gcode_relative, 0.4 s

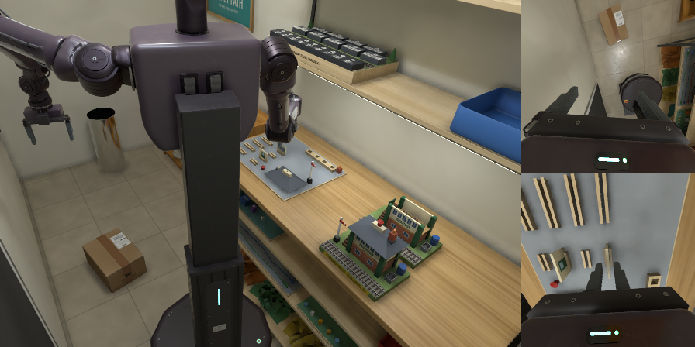R 486 -449 75, 0 0 -100, 29 -96 0, 20. L 436 462 242, 0 0 -100, 0 -100 0, 110. Base. Camera -838 134 941, 76 -28 -59, -31 -95 5

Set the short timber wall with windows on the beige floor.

T1 G91 G1 X0.8 Y-0.3 Z-27.1 A-0.5 B-0.2 C0.5 S20.2
